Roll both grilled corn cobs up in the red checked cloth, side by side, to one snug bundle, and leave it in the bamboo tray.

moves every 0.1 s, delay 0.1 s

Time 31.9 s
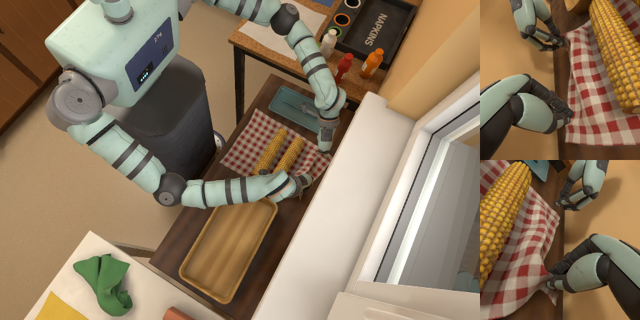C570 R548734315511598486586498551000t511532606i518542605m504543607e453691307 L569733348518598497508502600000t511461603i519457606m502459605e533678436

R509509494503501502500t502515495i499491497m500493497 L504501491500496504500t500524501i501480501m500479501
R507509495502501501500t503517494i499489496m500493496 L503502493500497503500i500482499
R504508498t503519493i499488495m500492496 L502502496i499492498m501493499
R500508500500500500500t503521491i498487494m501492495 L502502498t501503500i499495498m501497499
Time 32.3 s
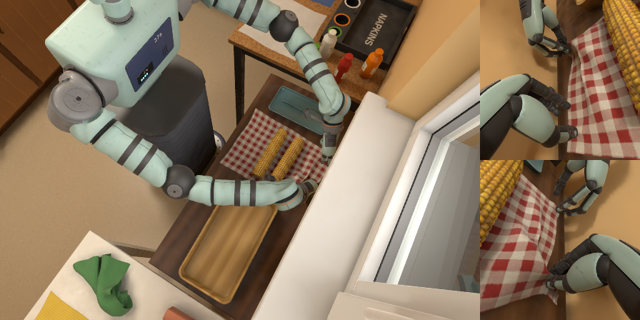C570 R553739312508599490587498550000t512532606i519541605m503542606e458687312 L571735344512599498503502600033t511483604i520439607m502438606e531679430

R498506500t502516494i497491496m501494497 L501502498
R498505500500500500500t501514496i497493497 L501502499
R498503500t502514496 L500501499i499500500m501501500
R498501501
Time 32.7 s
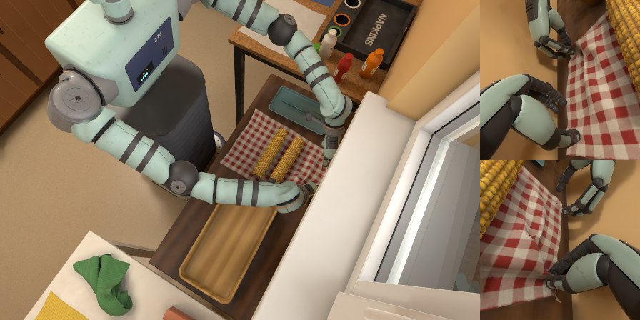C570 R553742312508599491587498550000t512533605i518542605m503542606e459687313 L572737343512599498503502600037t512485604i519436606m503436606e530679428

Rt502515495i498490496
Rt502517494i498489495m501493497
Rt503519493i498487495
Rt503521492i499486494m501492496
Rt503523490i498485493
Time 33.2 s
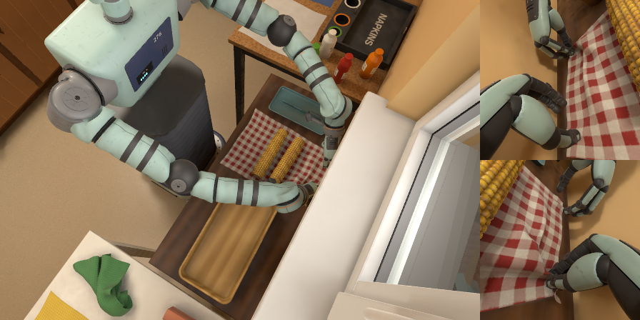C570 R553742312508599490587498550000t512533606i519541605m504542606e460687314 L572737343513599498503502600036t512485604i518436606m504437606e530679428

Rt503525489i496484492m500490495
hold
L500500501
Rt503525489 L503505501
L505510502500499501500
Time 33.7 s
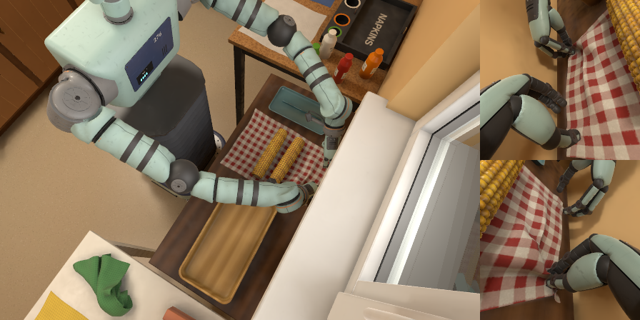C570 R553742312508599490587498550000t512534605i519542605m502540606e459687314 L572737343513599498503502600036t512485604i518436606m504437606e530680426

L504511502
L501509501
L499505501
L499502501
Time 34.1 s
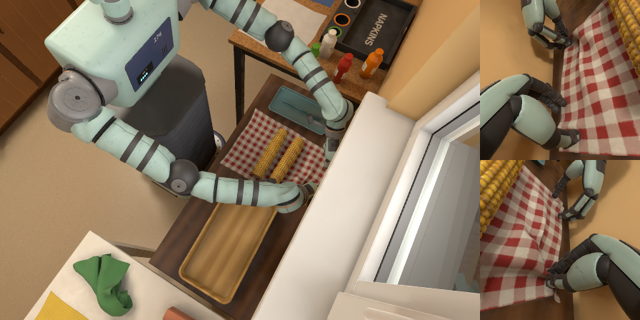C570 R553742312508599490587498550000t512534605i519542605m502540606e460687314 L574742343511599498502502600036t512485604i518437606m504437606e528682424

L499503501t501499501
hold
hold
L498503501t501495500i500506500m500506500
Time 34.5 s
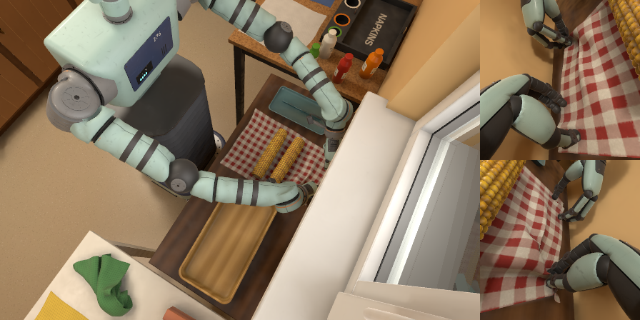C570 R553742312508599490587498550000t512534605i519542605m502540606e460687314 L574742343512599498502502600036t512485605i518437606m504437606e528681423

L497503500t501494500
L497503500i500506500m500506500
L496503500t501494500i500507500m500506500
L496503500t501495500i500507500m500506500
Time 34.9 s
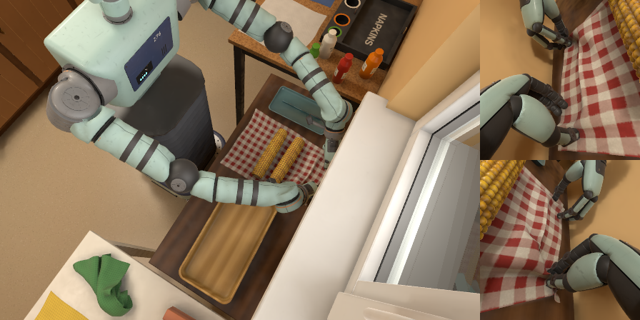C570 R553742312508599490587498550000t512534605i519542605m502540606e460687314 L573742343512599498502502600027t511482605i517442606m504443606e528682423

L496503500t501494500i500507500m500506500
L496503501t501494500i500507500m500506500
L496503501t502494500i501507500m500506500
L496503500t501494499i501507499m500506499
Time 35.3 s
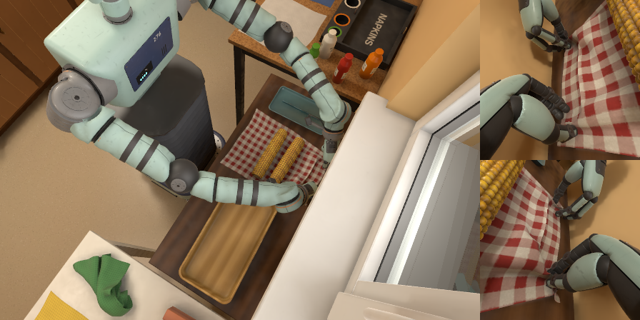C570 R553742312508599490587498550000t512534605i519542605m502540606e460687314 L572742342512599497502502600014t511477605i517449606m504450606e528682424

L496503500t501494499i501507499m500507499
L496503501t501494500i500506500m500506500
L496503501i500505500m500505500
Lt501496500i500504499m500505500
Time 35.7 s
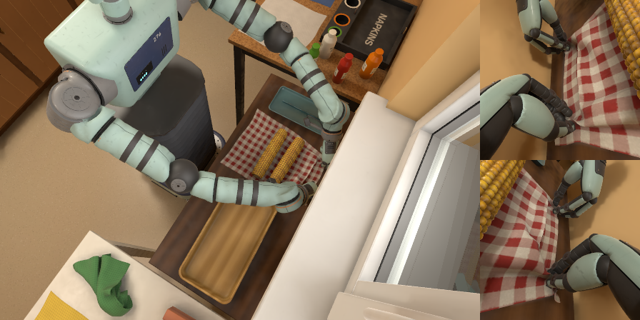C570 R553742312508599490587498550000t512534605i519542605m502540606e460687314 L571742342512599497502502600001t512471604i518457605m504458606e528682424

Lt501494500i500504499
Lt501497499i500502499m500502499
Lt502489497i499507498m500504498
Lt503481493i498512495m501508496
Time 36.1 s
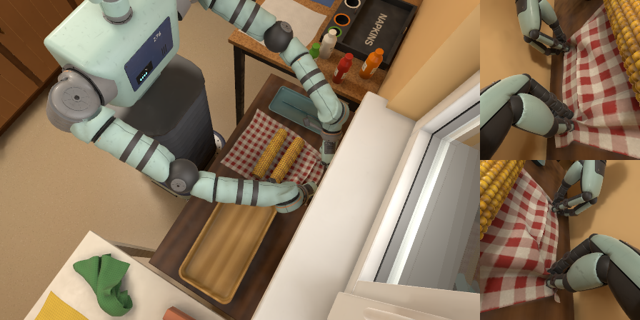C570 R553742312508599490587498550000t512534605i519542605m502540606e460687314 L571742342512599498502502600000t511471605i518460605m503459606e528682424

Lt504476490i497515493m501510495
hold
Lm500509495
Li497514493
R498499500 L498501502
R494493502499500500500 L495495504500502499500
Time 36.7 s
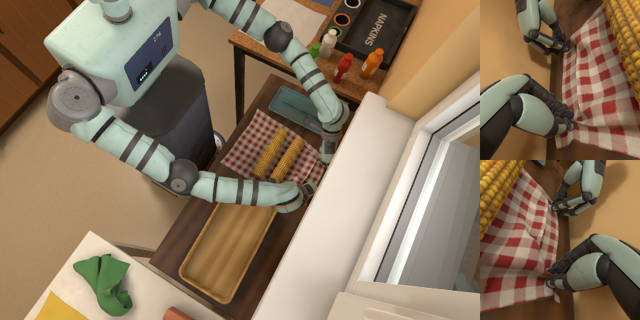C570 R553742312508599490587498550000t512534605i519542605m502540606e460687314 L571742342512599498502502600000t511470605i518461605m503460606e528682424

R489487505498500499500t503522491i497486493m502493496 L491487506500504497500
R487482507497500498500t503520492i497487494 L488480507500504496500
R487481507497499498500t503522491i497486493 L487479507499503496500
R490485506498499498500t503524490i497484492m503492495 L490484506499502497500
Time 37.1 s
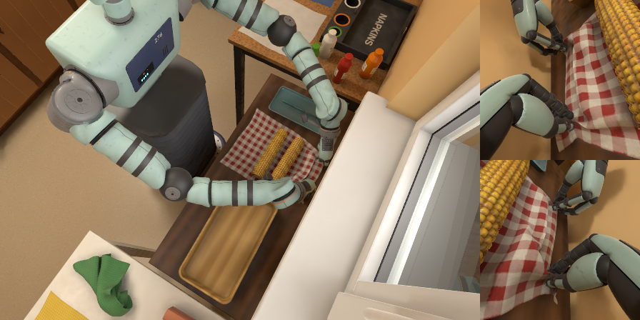C570 R549737314510599487586498550000t512534605i520542605m502540606e452692307 L568736344516599497507502600000t511470605i518461605m503460606e532680433

R493491504498499499500t503525489i496484492 L494491504
R497495502t502519493i497487494m502493496 L497495502500501500500
Rt501514496i498490496m498494497
hold
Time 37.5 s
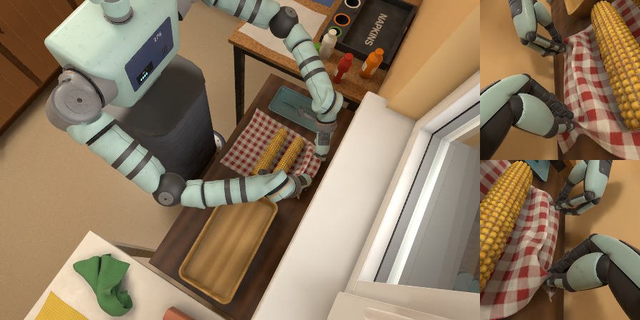C570 R547734316511598484586498551000t513534606i520542606m506542607e451692306 L566733345518598496509502600000t511470605i518461605m503460606e532679436

Ri497490496
hold
hold
hold
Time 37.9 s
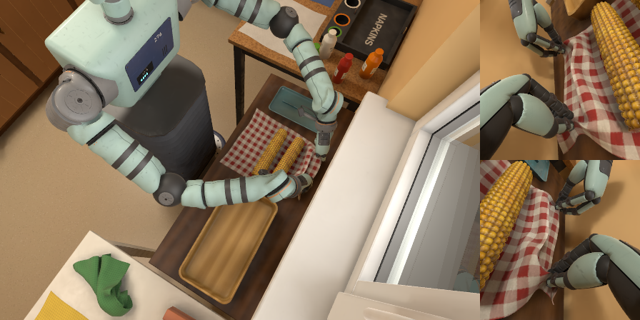C570 R547734315511598485586498551000t513534606i519543606m503542607e451692306 L566733345518598496509502600000t511470605i518461605m503460606e532679436

R489489506498498499500 L489490506500502497500
R478481513496495497500 L479482512500505495500e506490522
R473480516496494496500t501515495i497489496 L475480516499506494500
R472482517495493497500t501517494i497487495m501493497 L474482516499506494500
